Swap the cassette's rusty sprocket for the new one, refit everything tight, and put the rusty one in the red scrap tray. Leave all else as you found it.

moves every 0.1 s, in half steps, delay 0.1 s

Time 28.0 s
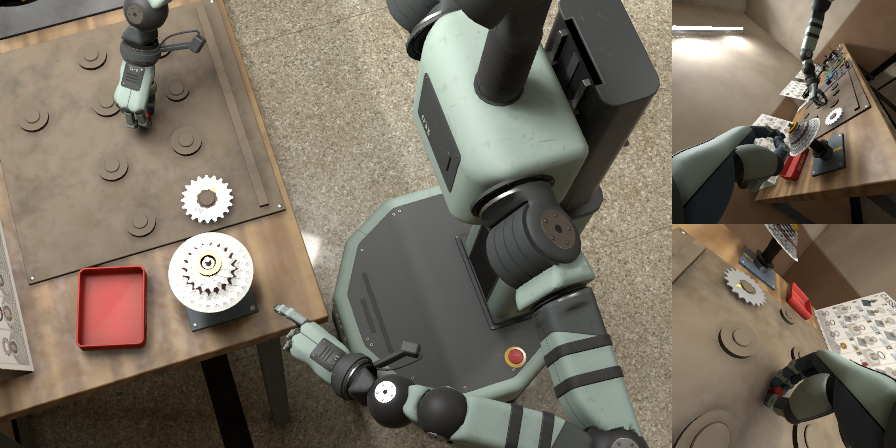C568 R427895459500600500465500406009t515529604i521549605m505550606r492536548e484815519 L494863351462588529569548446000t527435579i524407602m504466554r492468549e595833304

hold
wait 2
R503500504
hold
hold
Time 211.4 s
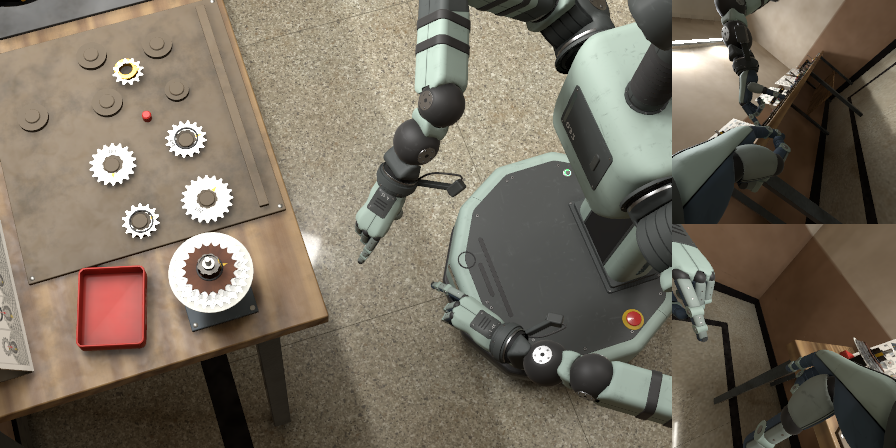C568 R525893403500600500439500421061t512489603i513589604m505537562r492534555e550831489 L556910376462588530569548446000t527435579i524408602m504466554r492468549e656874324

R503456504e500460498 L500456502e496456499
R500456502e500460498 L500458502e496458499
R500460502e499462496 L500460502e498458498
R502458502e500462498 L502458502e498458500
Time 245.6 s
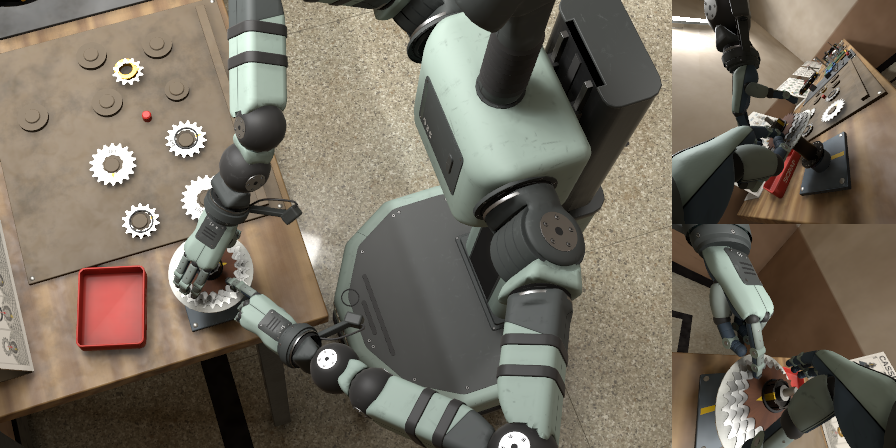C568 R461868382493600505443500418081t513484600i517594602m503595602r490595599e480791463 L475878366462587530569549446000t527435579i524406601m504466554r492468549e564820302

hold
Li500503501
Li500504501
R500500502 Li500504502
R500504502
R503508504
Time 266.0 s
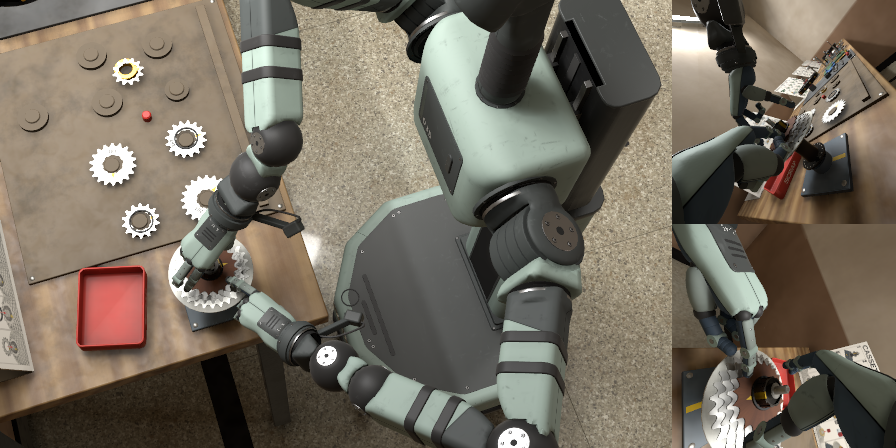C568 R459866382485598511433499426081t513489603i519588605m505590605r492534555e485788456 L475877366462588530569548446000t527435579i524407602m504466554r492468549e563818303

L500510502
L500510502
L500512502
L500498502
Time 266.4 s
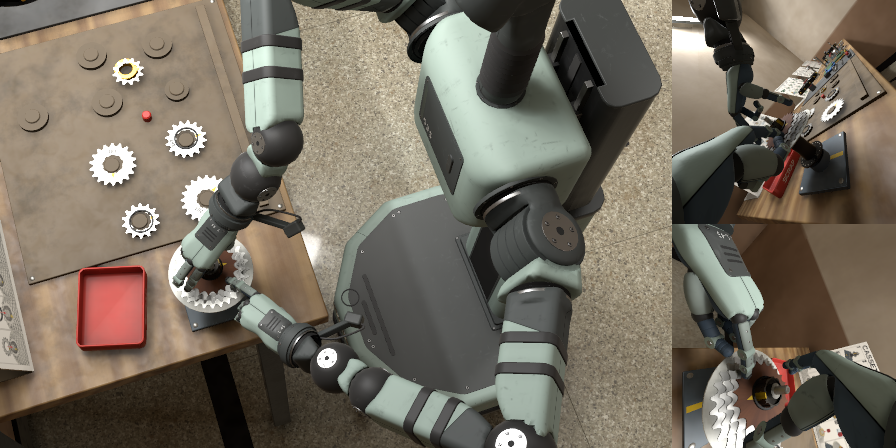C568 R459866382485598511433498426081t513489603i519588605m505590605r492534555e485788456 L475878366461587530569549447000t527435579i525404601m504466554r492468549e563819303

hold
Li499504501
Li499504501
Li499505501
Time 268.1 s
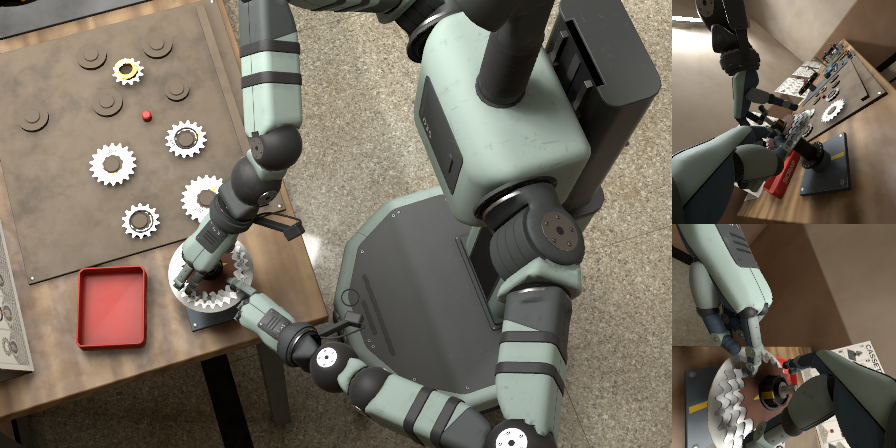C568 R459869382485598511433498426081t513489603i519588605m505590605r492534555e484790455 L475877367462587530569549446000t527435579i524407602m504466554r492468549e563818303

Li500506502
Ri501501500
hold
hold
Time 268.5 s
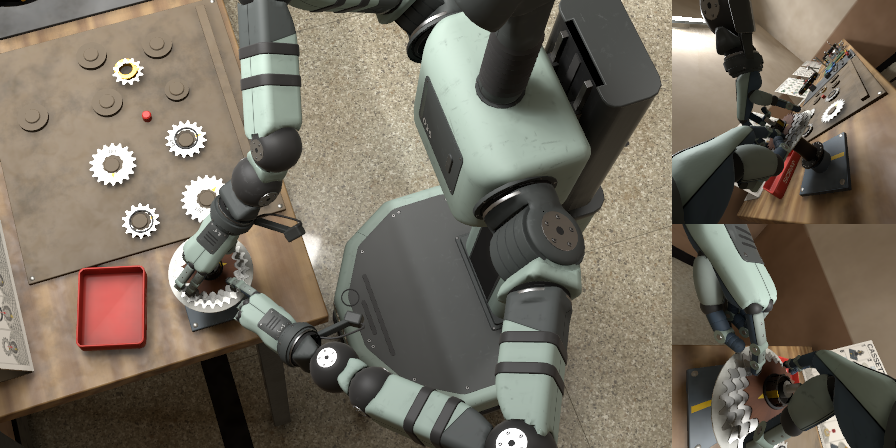C568 R459870382485598511433498426081t513489603i520590604m505590605r492534555e484790455 L475877367462587530569549446000t527435579i524407602m504466554r492468549e563818303

hold
Rt500508501i500496501m500495500
Rt500510501i500493501m500494500
Ri500497501m500494501
Rt500503501i500496501m500498501
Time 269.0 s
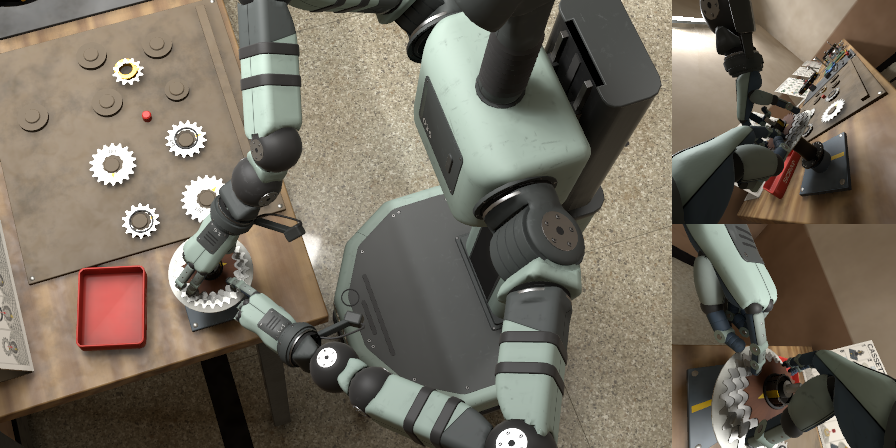C568 R459870382485598511433498426080t513495604i520588604m505587605r492534555e484790455 L475877367462587530569549446000t527435579i524407602m504466554r492468549e563818303

Rt500507502i499494502m500496501r500500499
Ri499493502r500500497
Li499507502
hold
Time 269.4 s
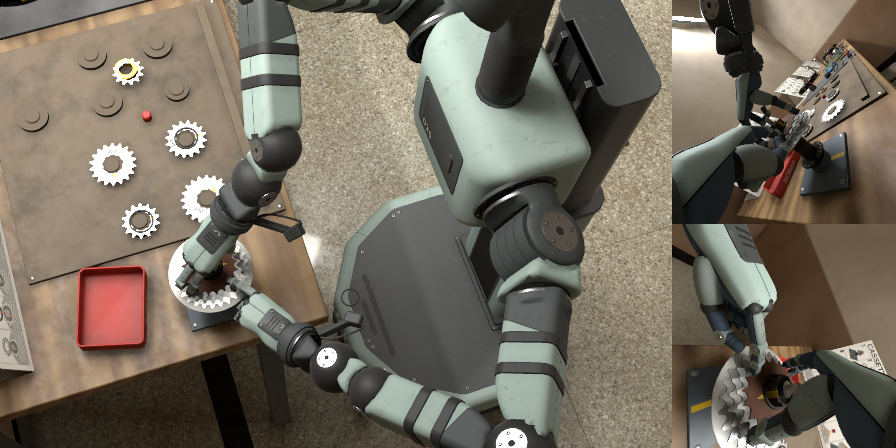C568 R459870382485598511433498426079t512495604i520588605m505586605r492534554e484790455 L475877366462587530569549446000t527435579i524407602m504466554r492468549e563818303

Rr500500498
Li499506502
hold
Rr500501498
hold
L502500502
R501500504 L502494502i499505502
L502490502
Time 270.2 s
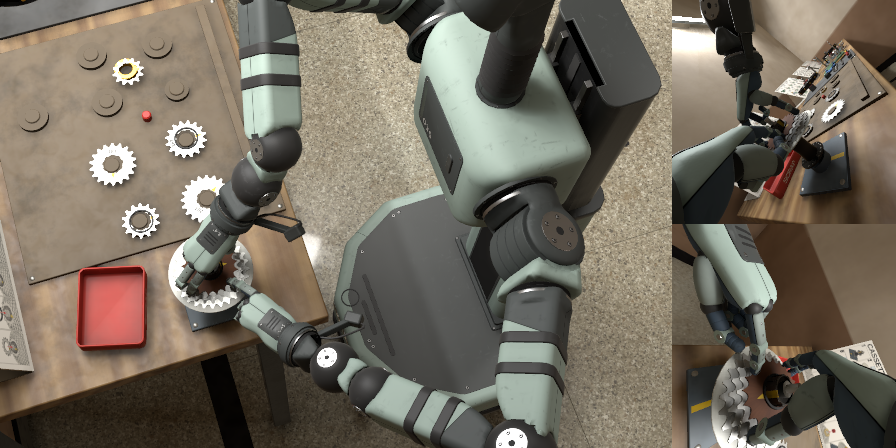C568 R459870382486598511433499426079t512495605i520588605m505586605r492535550e484790455 L475877367462587530569549446000t527435579i524409602m504466554r492468549e563818303

R501500504498500498500 L506486499
R501498504495500495500 L511482494
R501496504492500491500 L519480491i500498499
R501494504492500489500 L526480486i501496498
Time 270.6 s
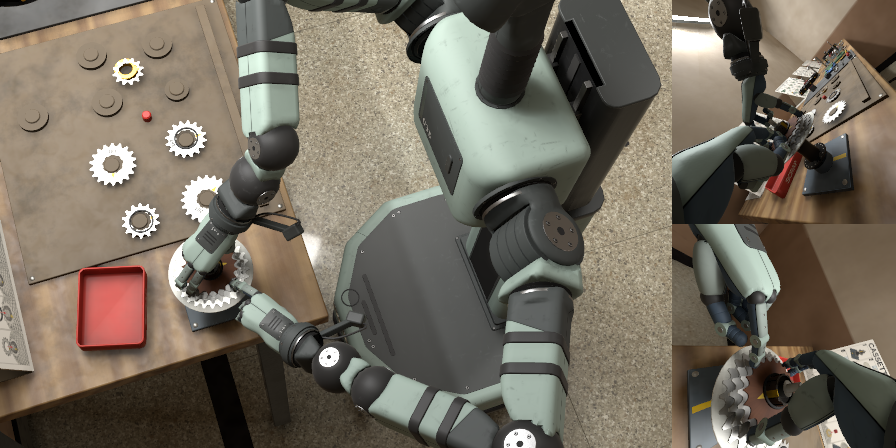C568 R459870382488599509433499426079t512495604i520587605m505586605r492535550e482791458 L476874365462588530569548446000t527435579i523413604m504466554r492468549e568818302

R499492504490500489500 L531480479i501495498
R501494504492500489500 L533480476
R503494506494500491500i500496501 L533482478
R503492506495500495500t500501500 L531486481
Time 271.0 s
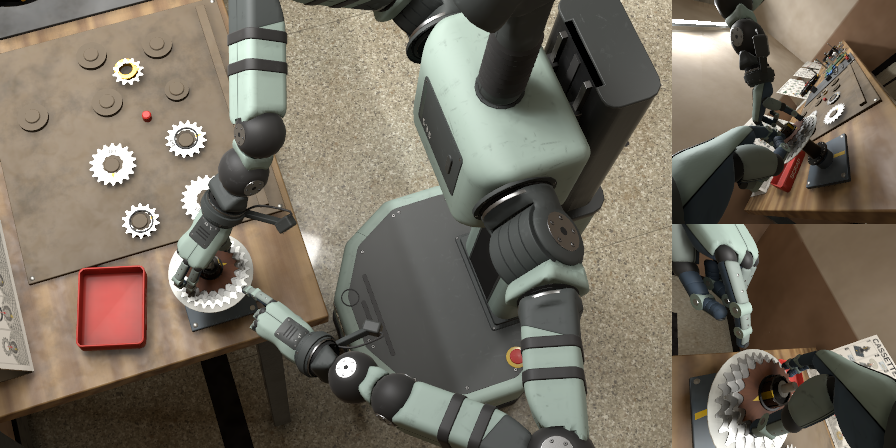C568 R459869382496600503433500426071t513502606i520586605m505585605r492535550e480792462 L483870360462588529569548446000t527435579i524408602m504466554r492468549e580821301

R503488506 L530486483
R503490504 L522488488
R503494504 L512494496
Rt500501500m500499500 L504498499
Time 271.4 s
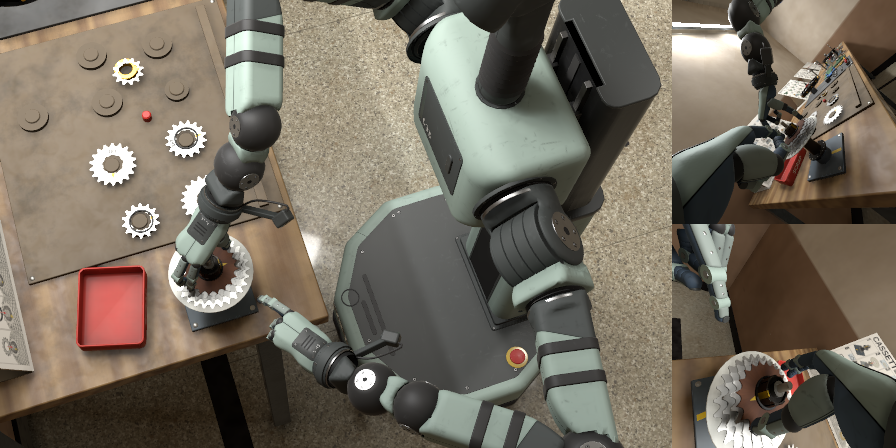C568 R459867383498600501433500426068t513502606i520582606m505583606r492535550e480791463 L488868356462588529569548446000t527435579i524408602m504466554r492468549e587826302

Rt500496499i500501500r500499506
Rt500499499i500498500m500496500
Ri500498499
Rt500502499m500496499
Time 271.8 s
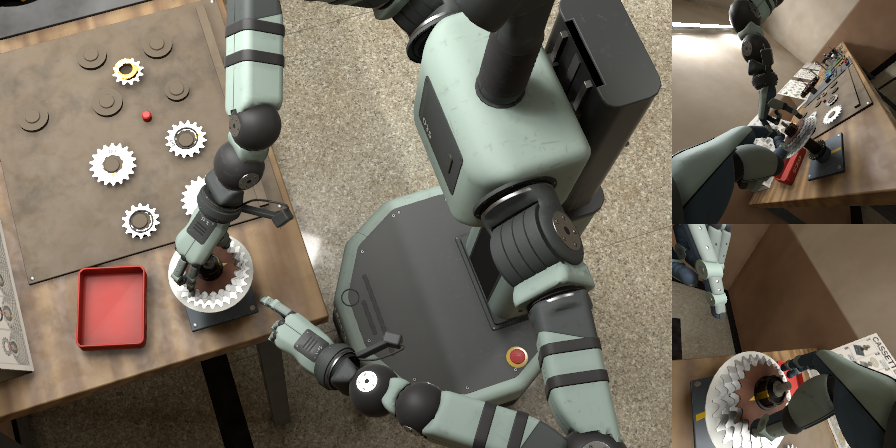C568 R459867383498600501433500426067t513501605i520581606m505581606r492533555e480791463 L488868356462588529569548446000t527435579i524408602m504466554r492468549e587826302

Rt500503499i500498499m500496499
Rt500504500i500496500m500495500
Rt500505500i500495500m500495500
Rt500506500i500495500m500495500
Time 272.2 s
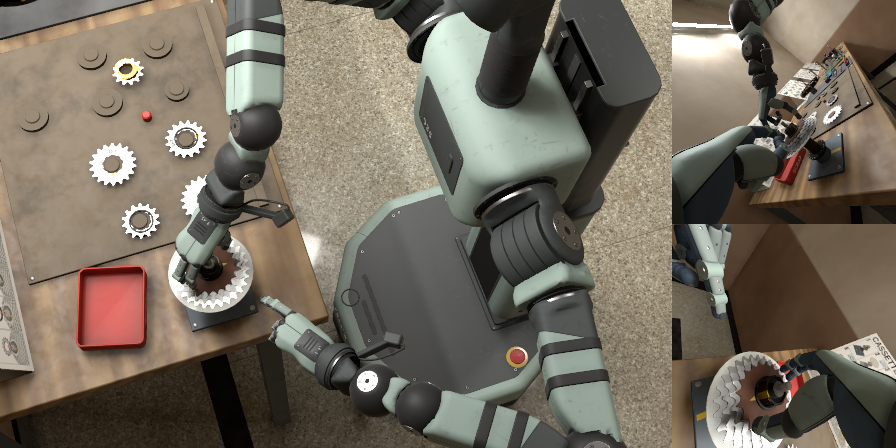C568 R459867383498600501433500426059t513505604i520577605m505575605r492534556e480791463 L488868356462588529569548446000t527435579i524408602m504466554r492468549e587826302

Ri500495500m500495500
Rt500504500i500495500m501495500
Rt500505500i500495500m501495500
Ri500495500m500495500
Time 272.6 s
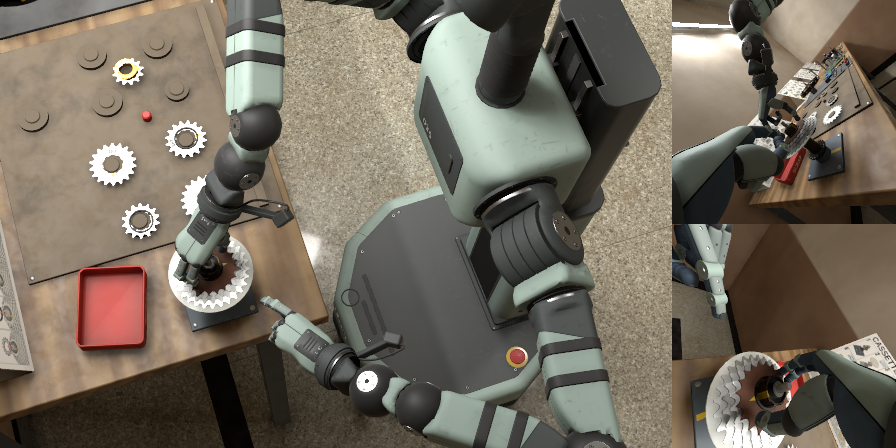C568 R459867383498600501433500426048t513510604i520571605m505569605r492534556e480791463 L488868356462588529569548446000t527435579i524408602m504466554r492468549e587826302

Rt500504500i500495500m500495500
Rt500503500i500495500m500495500
Rt500504500i500495500m500495500
Ri500495500m500495500
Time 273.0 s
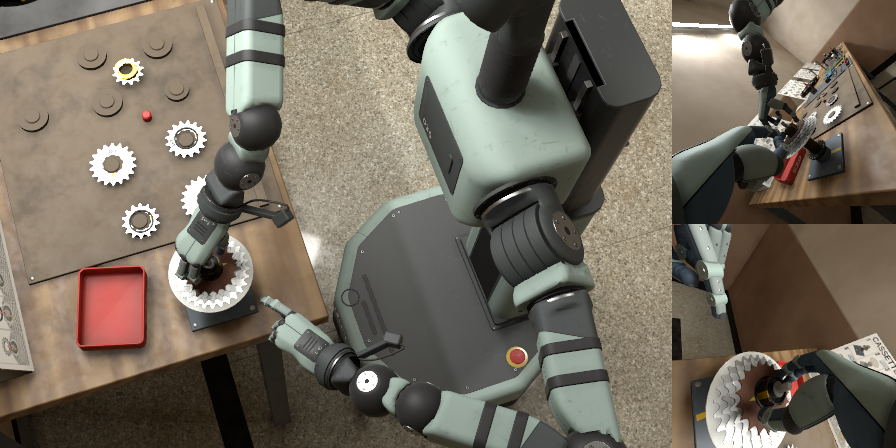C568 R459867383498600501433500426037t513515604i520565605m505563605r492534556e480791463 L488868356462588529569548446000t527435579i524408602m504466554r492468549e587826302

Rt500504500i500495500m500495500
Rt500504500i501500500m500498500
Rt500504500i500501500m500501500
Rt500498500i500499500m500503500 L501498504
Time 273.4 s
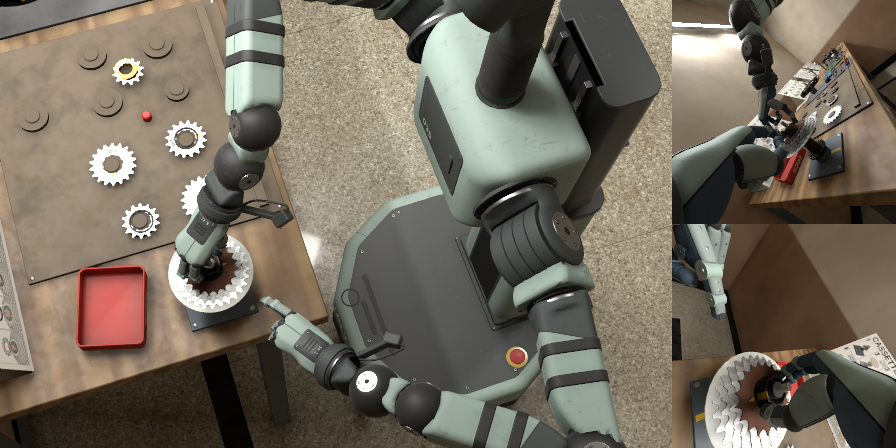C568 R458867382498600501433500426031t513518604i520563605m505560605r492534556e480791463 L488868356462588529569548446000t527435579i524408602m504466554r492468549e587826302

R503496504503500504500t500493500i500503500m500506500 L484504517
R502494502508500509500t500488500i500506500m500510500 L464512530
R502496500510500511500t500488500i500511499m500510500 L453518538
R502496500508500509500t500489500i500511500m500510500 L453522538
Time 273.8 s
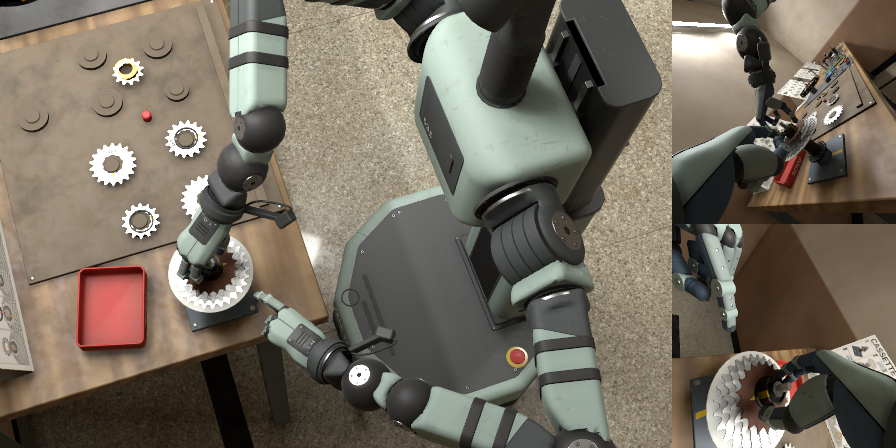C568 R459867383495600504433500426040t513513605i520566606m505566605r492534556e482790461 L484869359462588529569548446000t527435579i524408602m504466554r492468549e580821301

R502496502505500505500t500490500i500511500m500510500 L463522534
Rt500489500i500510500m500511500 L474522527
Rt500489500i500509500m500511500 L486514516
Rt500490499i500509499m500511500
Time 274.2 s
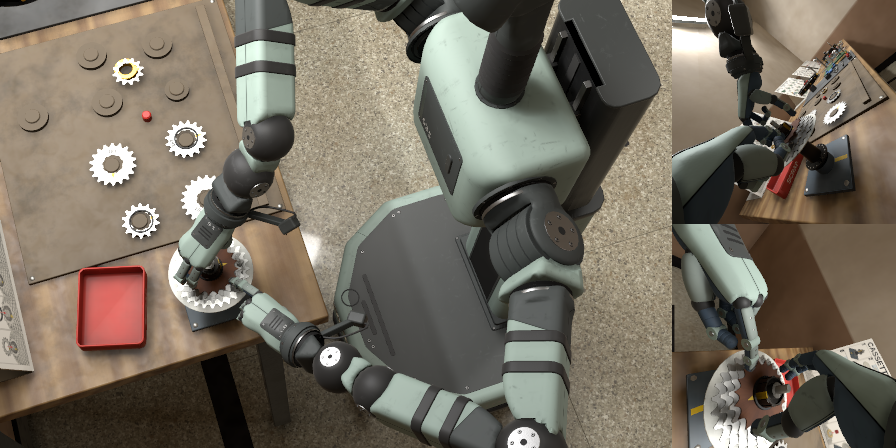C568 R459866382491599508433500426071t513498605i520582605m506581606r492534556e483789458 L475875366463588529569548446000t527435579i524408602m504466554r492468549e563816303

R502498502
Rt500497499
hold
L500502502
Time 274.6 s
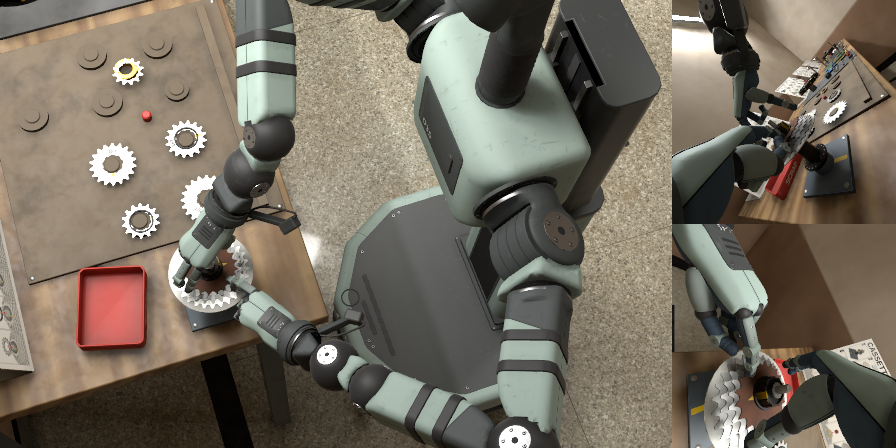C568 R459866382491599508433500426081t513490603i520589604m506590606r492534556e484789458 L475875366462588529569548446000t527435579i524408602m504466554r492468549e563816303

L500506502
L502510502
L502510502
L500508502
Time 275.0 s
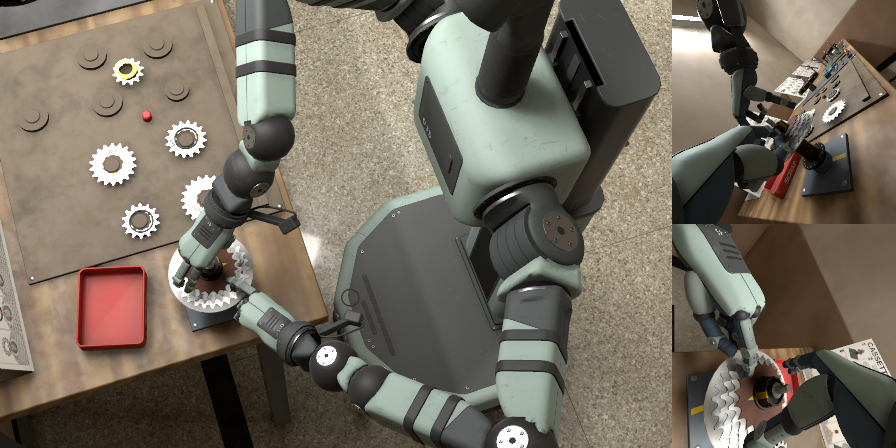C568 R459866382491599508433500426081t513490603i520589604m506590606r492534556e484789458 L475877366462588530569548446000t527435579i524407602m504466554r492468549e563817303

L500508502
L502510502i500502501
L503512504
L500498502500500500500
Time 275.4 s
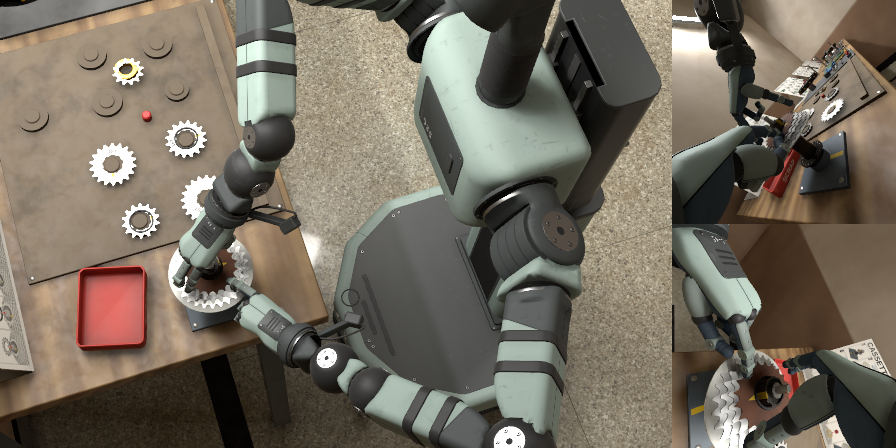C568 R459866382491599508433500426081t513490603i520589604m506590606r492534556e483789458 L475878366461587530569549446000t527435579i525404600m504466554r492468549e562818303

L500496502i500505502
L501498504498500498500i499506502
Li499505502
Li499505502
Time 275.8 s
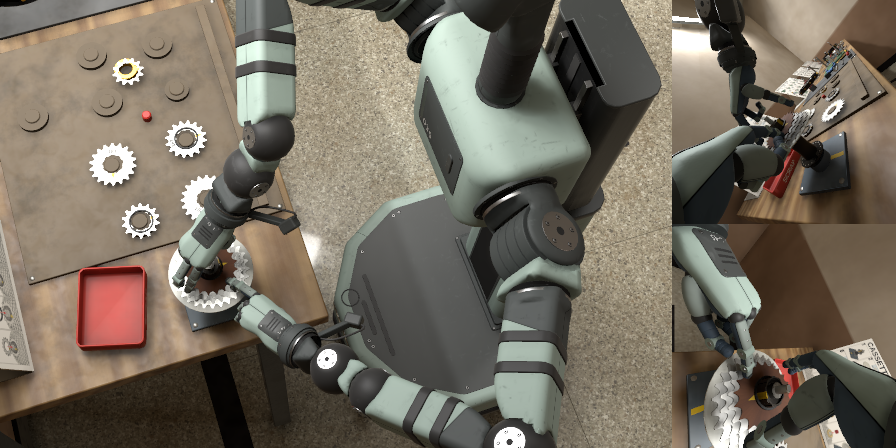C568 R459866382491599508433500426081t513490603i520589604m506590606r492534556e483789458 L475878366461587530569549446000t527435579i524406601m504466554r492468549e562818303

hold
Li500505502
R500504502
R500510502
R503512504 Li500506502
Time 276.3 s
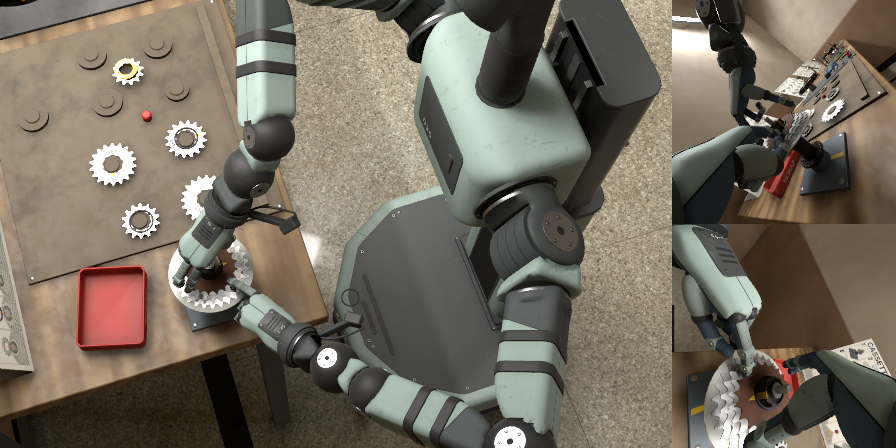C568 R459867382491599508433500426081t513490603i520589604m506590606r492534556e483789458 L475878366461587530569549446000t527435579i524407602m504466554r492468549e562817303

R503514504
R503512504
R502508502
R503504504 Li499506502
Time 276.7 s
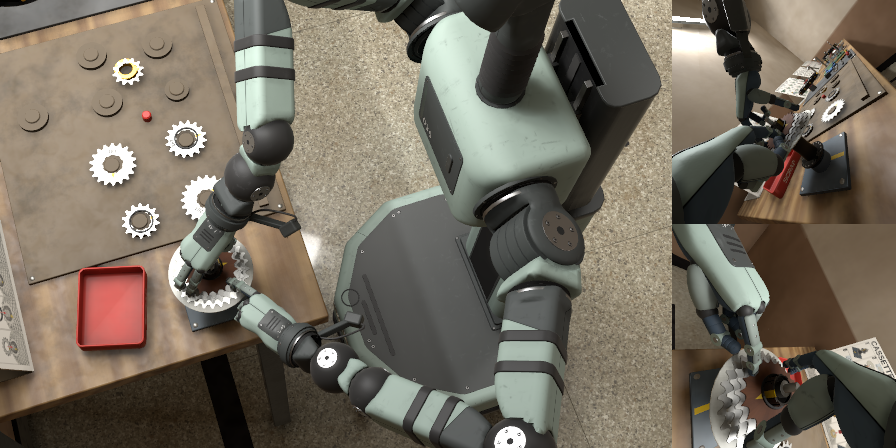C568 R459870382491599508433500426081t513490603i520589604m506590606r492534556e483790457 L475878366461587530569549446000t527435579i524407602m504466554r492468549e562817303

R503500506
hold
Rm500499500
R503500504i499499501
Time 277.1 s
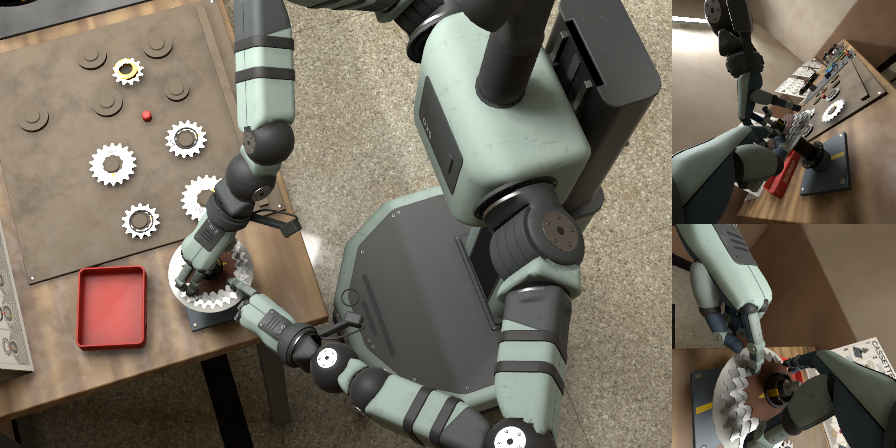C568 R459870383491599508433500426081t513490603i520590604m506590605r492534556e483790458 L475877366461587530569549446000t527435579i524407602m504466554r492468549e562817303

hold
Ri499498501
hold
Rt500504501m500498500
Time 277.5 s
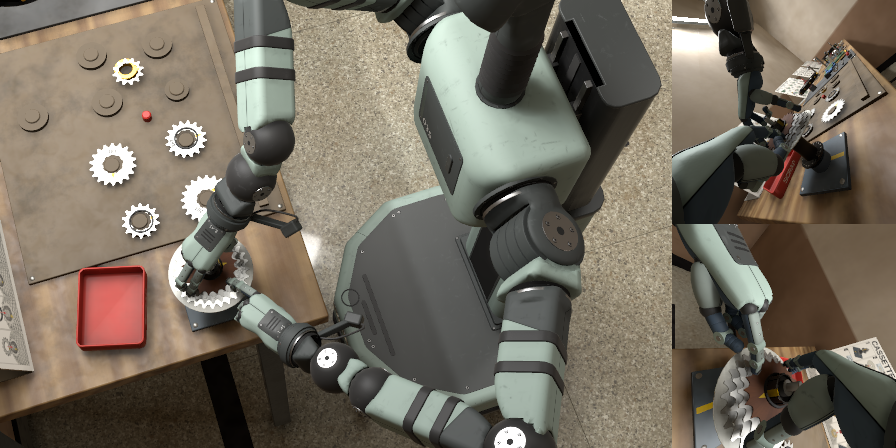C568 R459870383491599508433500426081t513490603i520590604m506590605r492534556e483790458 L475877366461587530569549446000t527435579i524407602m504466554r492468549e562817303

Rt500508501m500495499
Rt500508501i500499501m500495500
Rt500506500m500499500
Rt500503501i500497501m500498501
Rt500507502i500495502m500495501r500500498
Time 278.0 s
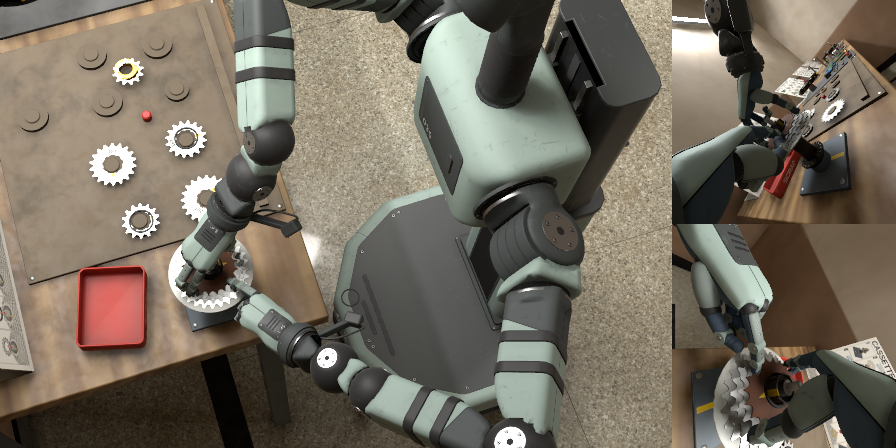C568 R459870383491599508433500426081t513496604i520590604m506589605r492534556e483790458 L475877366461587530569549446000t527435579i524407602m504466554r492468549e562817303

Rt500511502i500493502m500492501 Li500506502
Rt501512502r500500497
Li499507502
Ri499493502r500500498
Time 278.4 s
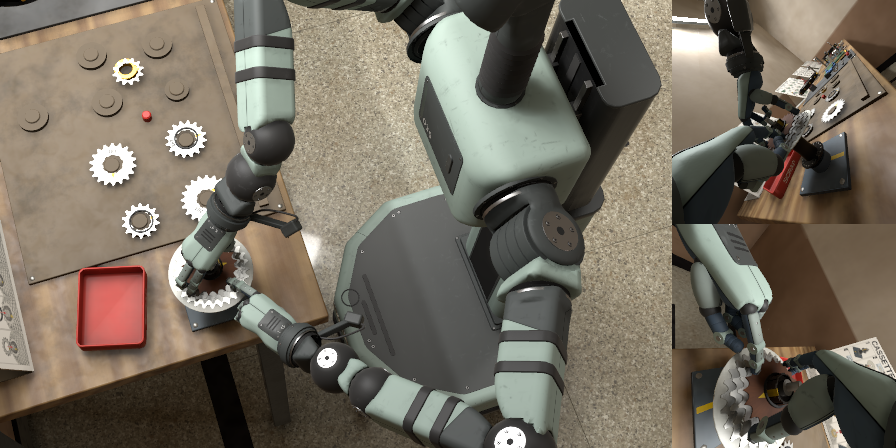C568 R459870383491599508433500426079t512497605i520589604m505587605r492534553e483790458 L475877366461587530569549446000t527435579i524407602m504466554r492468549e562817303

Rr500500498
Rr500500498
hold
Rr500500498
Li500505502
hold
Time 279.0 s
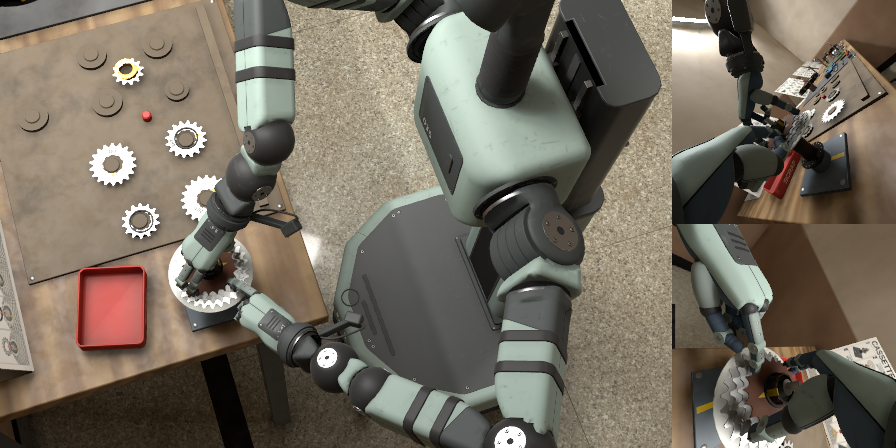C568 R459870383491599508433500426079t513497605i520590604m505587605r492534549e483790458 L475877366461587530569549446000t527435579i524408602m504466554r492468549e562817303

R500498502r500501498
hold
hold
L500498502i499505501
Rr499501499 L502494502
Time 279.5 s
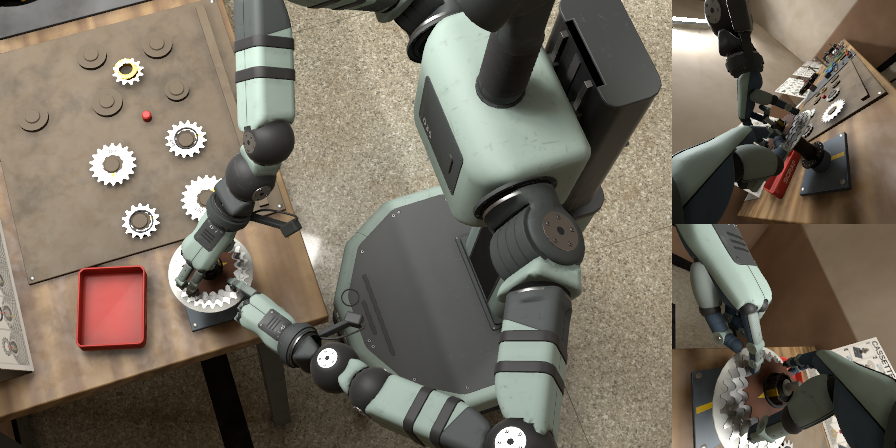C568 R459870383491599508433500426079t513497605i520589604m505587605r492535548e483790458 L475877366461587530569549447000t527435579i524408602m504466554r492468549e563817303

L504488501
R501498504498500498500 L508484497i500503501
R501498504495500495500 L513482492i501500500
R501498504495500493500 L517484491i501496499
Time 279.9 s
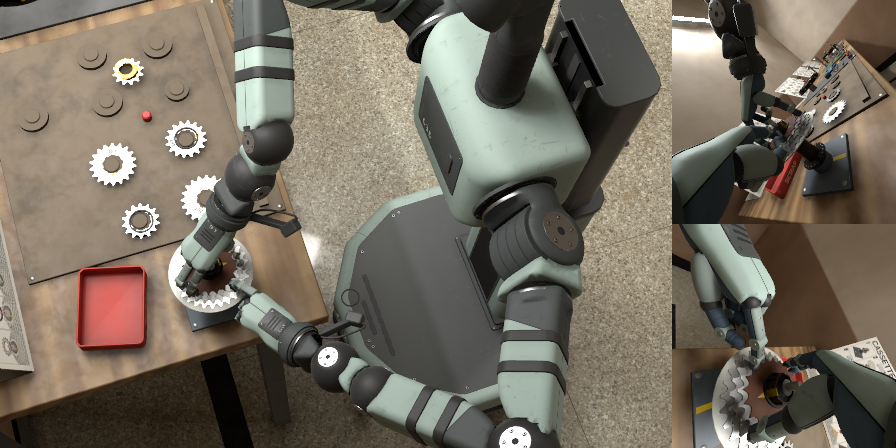C568 R459870383492599507433500426078t513497605i520589604m505586605r491536547e482791459 L476875365462588530569548446000t527435579i524413603m504466554r492468549e566817303

L512490496
Li500496499
R502498502
hold
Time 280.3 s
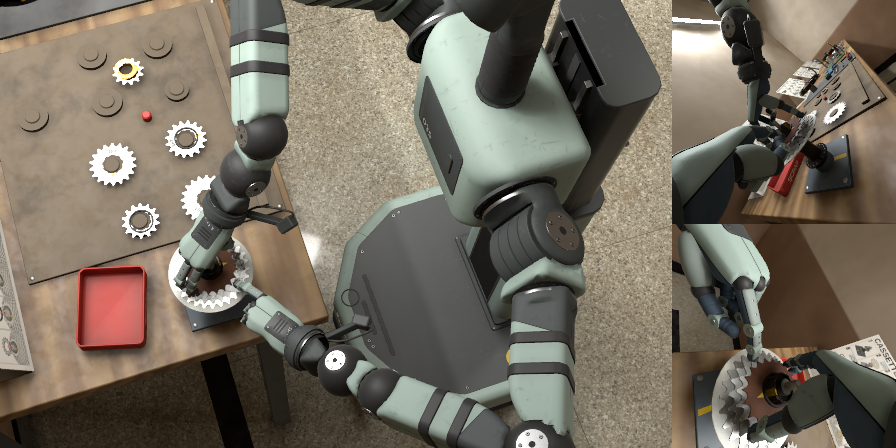C568 R459870383495600506433501426078t513497605i520589604m505586605r491536547e481791460 L477874364462588530569548446000t527435579i524408602m504466554r492468549e568817302

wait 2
R501496504495500497500 L517490491
R501494504493500493500 L533482478
R501494504495500493500 L540478473
R503492506495500493500t500507500i500494502m500495500r500501500 L540480473
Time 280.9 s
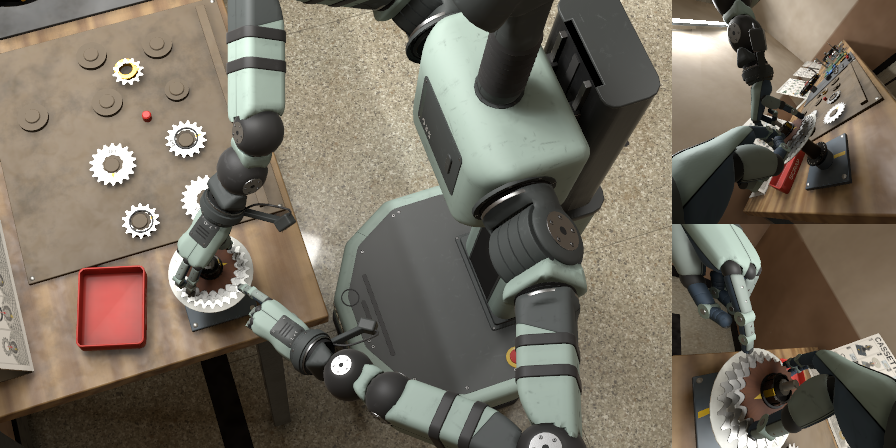C568 R459869382498600502433500426068t513505606i520587605m505585606r491536547e480792462 L482871361462588530569548446000t527435579i524408602m504466554r492468549e578820301

R503488506495500495500m500495500 L537480478
R503486506497500496500m500495500 L532482483
R505484505 L524486488
R505486505t500501499i500495501m500494500 L515490493
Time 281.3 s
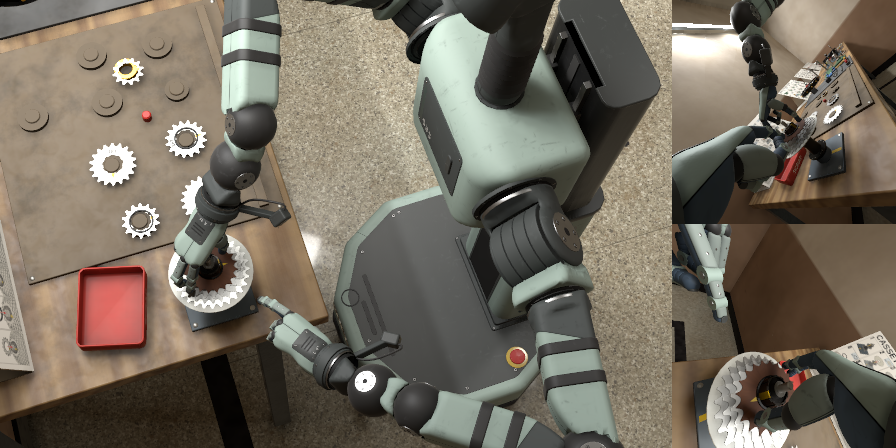C568 R459867382501600500433501426062t513510606i520585606m505584606r491536547e480791464 L489868355462587530569549446000t527435579i524408602m504466554r492468549e589828302

Rt500502499i500496501m500496500
Rt499490499i500504499m500500499r500499502
Rt499493499i500503499m500498500r501497509
Rt499498499i500501499m500495500 L502500502
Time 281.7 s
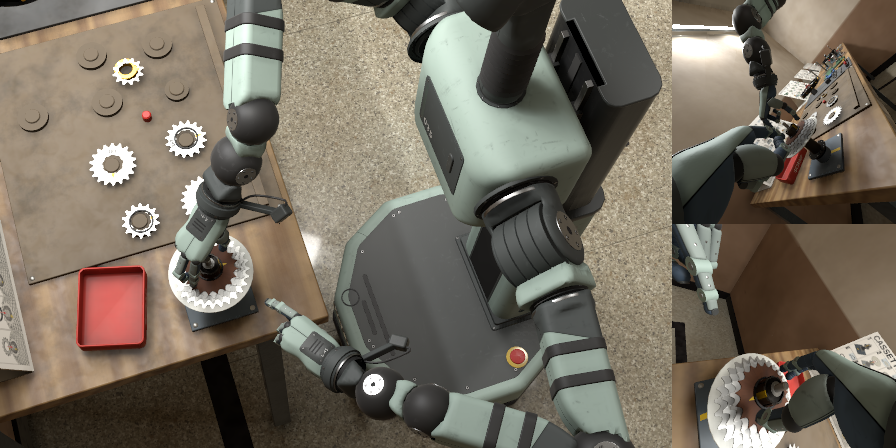C568 R459866383501600500433501426061t513507605i520583606m505579605r491536548e481791465 L490867355462588530569548446000t527435579i524408602m504466554r492468549e590828302

Rt500501499i500499499
Rt500503500i500498499m500495500r500500502
Rt500504500i500497500m500495500
Rt500505500i500495500m500495500
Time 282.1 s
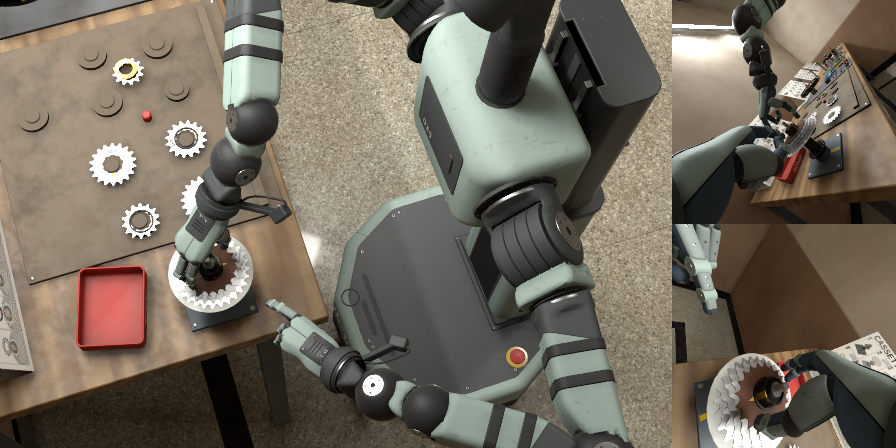C568 R459866383501600500433501426057t513507605i520581605m505573605r492533555e481791465 L490867355462588530569548446000t527435579i524408602m504466554r492468549e590828302

Ri500495500m500495500
Rt500504500m500495500
Rt500504500i500496500m500495500
Ri500495500m500495500
